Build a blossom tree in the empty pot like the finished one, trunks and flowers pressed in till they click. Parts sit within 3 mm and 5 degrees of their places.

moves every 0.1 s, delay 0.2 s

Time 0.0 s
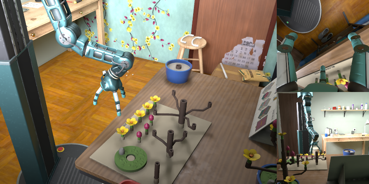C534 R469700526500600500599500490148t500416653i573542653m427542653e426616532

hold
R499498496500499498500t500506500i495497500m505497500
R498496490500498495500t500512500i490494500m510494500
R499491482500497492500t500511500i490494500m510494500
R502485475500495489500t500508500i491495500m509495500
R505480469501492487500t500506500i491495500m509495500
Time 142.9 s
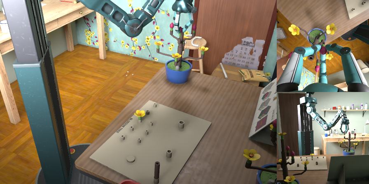C534 R552631584500600500400500505016t500484652i515509652m486508652e491618565

R500505500m512491493
R500505500m512491493
R500505500m512491493
R500506500m512491493
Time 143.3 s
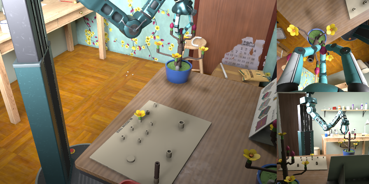C534 R552633584500600500400500505016t500484652i515509652m486508652e490619564

R500506500m512491493
R500506499m512491493
R500506499i487492493m513490492
R500508500t500512494i485491492m515489491
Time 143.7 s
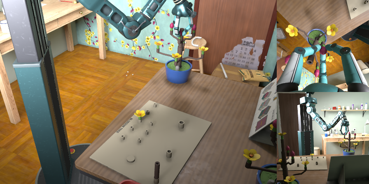C534 R552635584500600500400500505016t500484652i515509652m486508652e489620564

R500509500t500514493i484490490m517488489
R501500500i483490490m518488489
Ri483490490m518488489
R501501500m518488489
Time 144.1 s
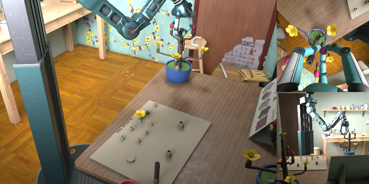C534 R551635584500600500400500505016t500484651i514508651m486508652e489620564

Rm518488489
Rm518488489
Rm518488489
R500500500t500510495i489493494m512491493
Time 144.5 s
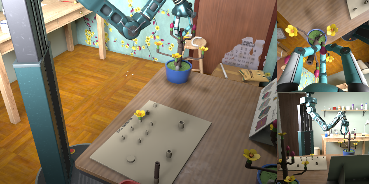C534 R552635584500600500400500505016t500484652i515508651m486508652e489620564

R500499500t500511495i487492493m514490492
R500498499t500510495i489493494m512491493
Rm512491493
Ri488492493m513490492
Rt500512494i485491492m515489491
Rt500514493i484490491m517488489
R500498500t500507497i492495496m509494495
R500497500t500499500i501500500m500500501
Rm499500500
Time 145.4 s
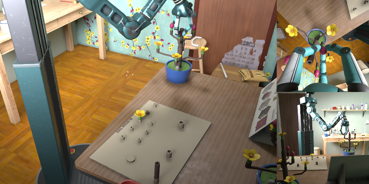C534 R552635584500600500400500505016t500484652i515508652m486508652e489620564

Rt500499500i501501500m499501500
Rt500498500i501501500m499501499
Rt500497499i502501499m498501499
Rt500494500i504503500m495503500
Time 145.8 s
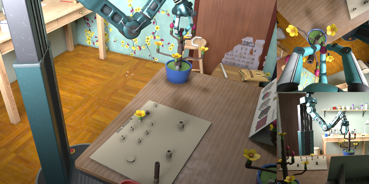C534 R552634584500600500400500505021t500482652i517510652m483510652e489620564

hold
hold
R500493500t500498501
R500486498500501500500
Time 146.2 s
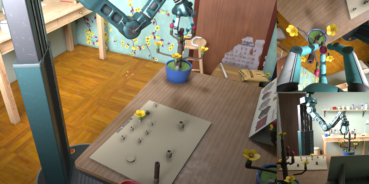C534 R552634584500600500400500505031t500476652i521512652m479512653e489620564

R500481492500503500500
R499479483500505500500
R499482467500507500500
R499488454500508500500t500503500i499499501m502499500
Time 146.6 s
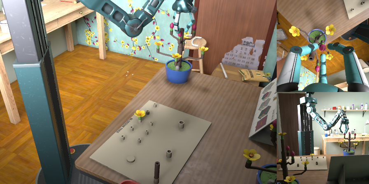C534 R551627581500600500400500509032t500475653i521512652m479512653e492617564

R499495447500509500500t500505499i496498499m506497498
R499500445499509500500t500502500i499499500m502499500
R499503445499509501500
R499505446499509501500t500499500
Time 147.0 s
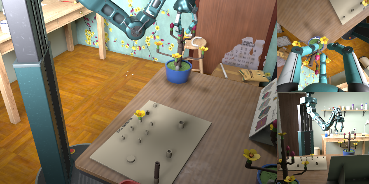C534 R551624556500600500403500524026t500478652i519511652m482511652e494618553

R499506446500510500500
R498508446500510500500
R497508445499509500500
R497509446499509500500
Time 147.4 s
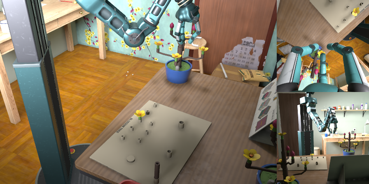C534 R550627532500600500407500538027t500478652i519511652m481511653e494621540

R495511447500510500500
R494512447500510500500
R493512447499509500500
R491513448499509500500
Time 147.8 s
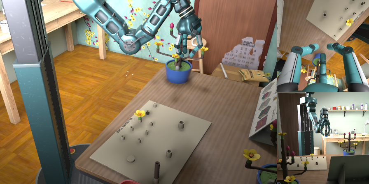C534 R548631509500600500414500551027t500478652i519511652m481511653e491623528

R489514449500509500500
R488515449500510499500
R487517450499510499500
R486518451499509500500
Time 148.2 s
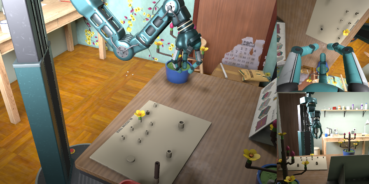C534 R543637489500600501421500561028t500478652i519511652m481511653e485625517

R485518451499509500500
R484519451499509500500
R482520452500510500500
R481520454500510500500
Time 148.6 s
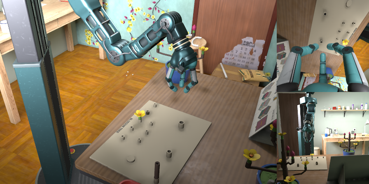C534 R537645467500600500430500572028t500478652i519511652m481511653e479626509

R480521454499509500500
R480522454499509500500
R480523455499510499500
R480523455499510499500
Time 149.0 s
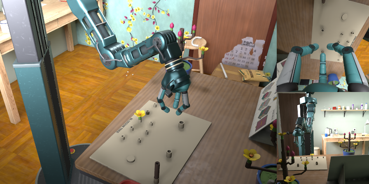C534 R528655447499600501441499581028t500478652i519511652m481511653e474626501

R480525456499509500500
R481526457499509500500
R483526461499509500500
R485527466499508500500
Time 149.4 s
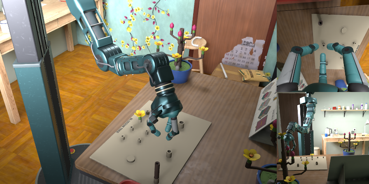C534 R519666427500600500454500589028t500478652i519511652m481511653e471623493

R490524476499506500500
R495519487499504500500
R498512495
R500505499
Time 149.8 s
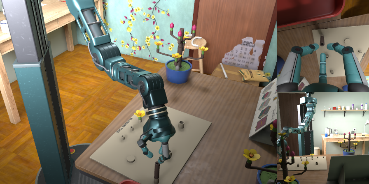C534 R514677416500600500463500593028t500478652i519511652m481511653e470618487

hold
hold
R500500500
hold
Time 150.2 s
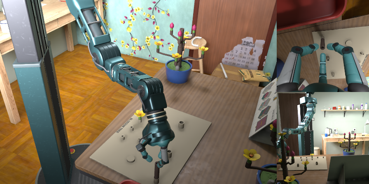C534 R514678416500600500463500593028t500478652i519511652m481511653e470618487

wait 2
R501508501
R502517502
R502522501
R501522500
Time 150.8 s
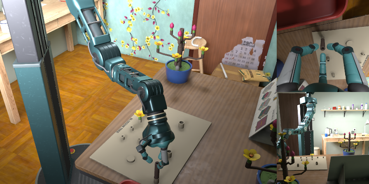C534 R515683416500600500463500593028t500478652i519511652m481511653e470618487

R500520500
R499516500t500503500i498499500m503498500
R500509500t500505500i496498500m505497500
R500504500t500505500
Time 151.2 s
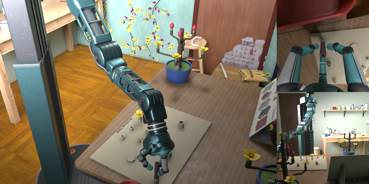C534 R515690416500600500463500593027t500478652i519511652m482511653e471616485

R500502500t500505500i496498500m505497500
Rt500505500i496498500m505497500
Rt500505500i496498500m505497500
Rt500501500i499499500m502499499
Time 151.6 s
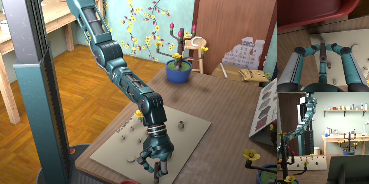C534 R515691416500600500463500593015t500485653i515509653m487507653e472616485

Rt500515491i481489487m520488486
Rt500529480i465480470m536480468
R500499500t500537470i457475454m543475452
R500493500t500535472i458476456m542476454
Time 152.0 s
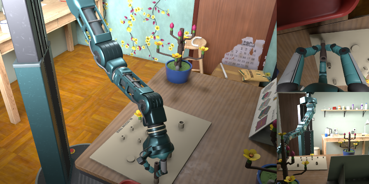C534 R515691416500600500463500593010t500487652i513507651m489506652e472616485

R500485501t500531478i462478465m538478463
R500475501t500526483i468481473m533481471
R500468501t500525484i468482474m533481472
R503470507500498500500t500527482i466480471m535480469
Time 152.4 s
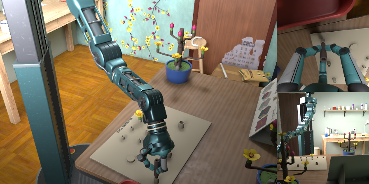C534 R515685416500600499463501593009t500488651i512507651m489506652e470618486

R507475516501496500500t500530478i463479465m538478463
R512477528501494500500t500533474i460477459m541477457
R516477537500492500500t500535473i459476457m542476455
R518477543500491500500
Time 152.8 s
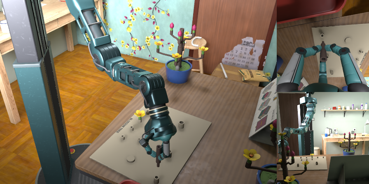C534 R518673423500600500458500591009t500488651i512507651m489506652e470622491

R519478545501491500500
R519479545501491500500
R520480545501491501500
R520481545501491501500
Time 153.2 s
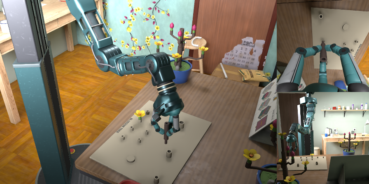C534 R527662445501600499444501583009t500488651i512507651m489506652e471628501

R520481546500491500500
R519481547500491500500
R519481547501491500500
R518481546501491500500
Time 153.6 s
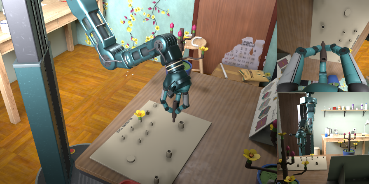C534 R534655463500600499435501576009t500488651i512507651m489506652e475629509

R517481546501491500500
R516481547501491500500
R516481548501491500500t500530478i462479465m538478463
R514482548500491500500t500525483i467482473m534481471
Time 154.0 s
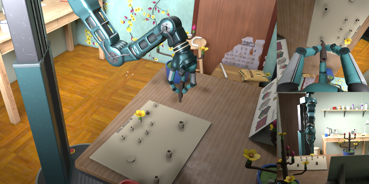C534 R542647483501600500425501566009t500488651i512507651m489506652e480629517

R513482548500491500500t500525484i468482474m533481472
R512481549501491500500
R511481549501491501500
R509482549500491501500
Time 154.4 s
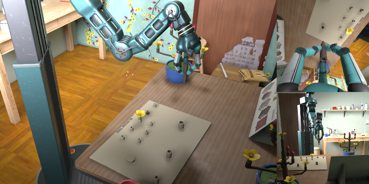C534 R549637507501600500416501554009t500487651i512507651m489506652e486626525

R508482549500491500500
R508481549501491500500
R507481549501491500500
R505482550500491500500
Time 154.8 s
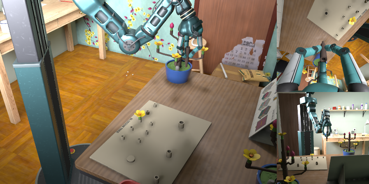C534 R552629529500600500409500542009t500487651i512507651m489506652e492622535

R504482550500491500500
R504481550500491500500
R503482550501491500500
R502482551501491500500
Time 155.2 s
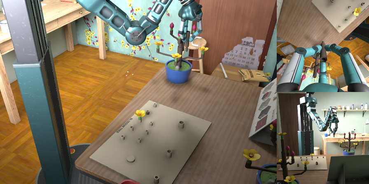C534 R554622548500600499405501530009t500487651i512507651m489506652e497617547

R502483550500491500500
R502484551500491500500
R502485552501491500500
R502488552501491500500
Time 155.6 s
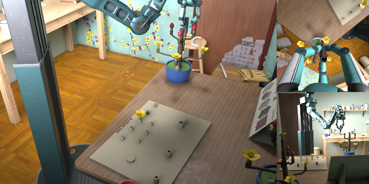C534 R555615570500600499401500517009t500487651i512507651m489506652e500610560

R502491551500491500500
R501497547500492500500
R501503541501492500500t500527482i466481471m535481469
R501510528501494500500t500530478i462479465m538479463
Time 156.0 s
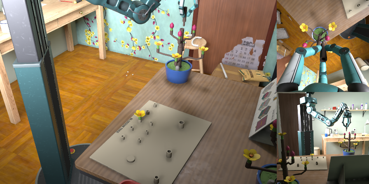C534 R556611592500600499400500504009t500487651i512507651m489506652e499602573

R501514514501496499500t500527482i466481471m535481469
R500512504i466481471m535481469
R500506500t500525484i468482474m533482472
R500502500m533482471
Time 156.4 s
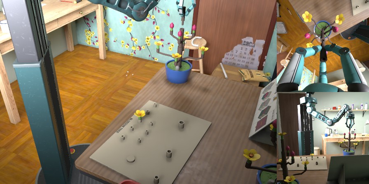C534 R556616601500600500400500497009t500488651i512507651m489506652e497604575

Ri467482473m533482471
hold
hold
hold
R500501499
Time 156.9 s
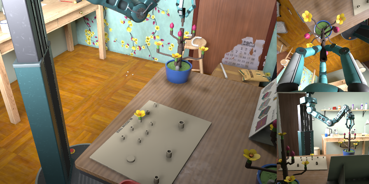C534 R556617601500600500400500497009t500487651i512507651m489506652e497604575

R500503500
R500504500
R500505500
R500505500
R500506500
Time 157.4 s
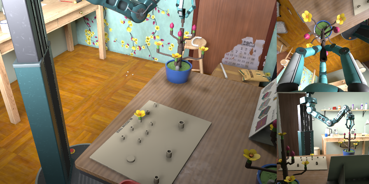C534 R556618601500600500400500497009t500487651i512507651m489506652e496605575

R500506500
R500505500
R500505500
R500506500
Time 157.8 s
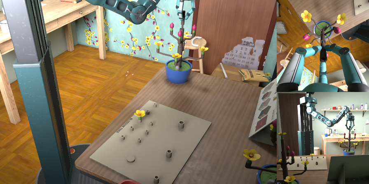C534 R556620601500600500400500497009t500487651i512507651m489506652e496606574

R500506500
R500506500
R500505500
R500505500
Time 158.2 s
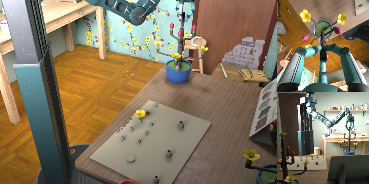C534 R556623601500600500400500497009t500487651i512507651m489506652e495608574

R500505500
R501506499
R501506499
R500506499
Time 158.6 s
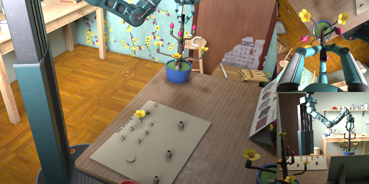C534 R556625601500600500400500497009t500487651i512507651m489506652e494609574

R500508499t500529480i464480468m537480466
R501511499499500501500t500532477i461478463m540478461
R501513500t500535473i458477457m542477455
R500515500
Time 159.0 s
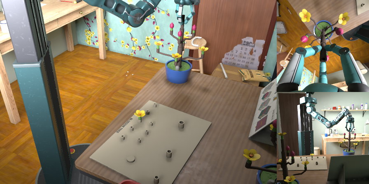C534 R556626601501600501400501497009t500488651i512507651m489506651e494609573

R500517499
R501519499
R501521499
R503502501500500500500
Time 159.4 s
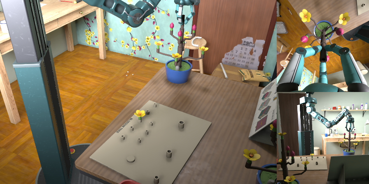C534 R556626601502600501400502497009t500488651i512507650m490506651e494610573

hold
hold
hold
hold
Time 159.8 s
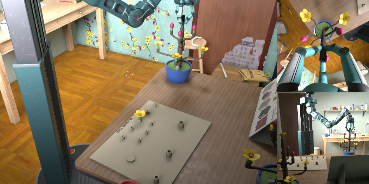C534 R557626601502600501400502497009t500488651i512507650m490506651e494610573

hold
R503500501
R503498501
R503497501500500500500
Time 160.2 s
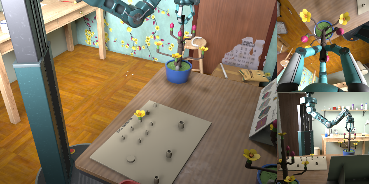C534 R556626601502600501400502497009t500488651i512507651m490506651e494610573

hold
hold
Rt500526482i462478464m539478461
Rt500511495i483490490m519489488
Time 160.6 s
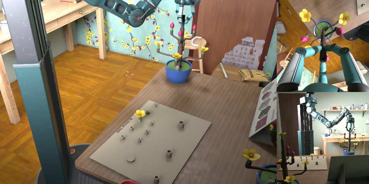C534 R557626601501600500400501497009t500488651i512507651m490506651e494609574

R502498500t500473508i518510507m482511506
Rt500442506i551530505m455526506
Rt500439502i559534500m442534501
Rt500461495i540523495
Rt500480494i519511494m476514493
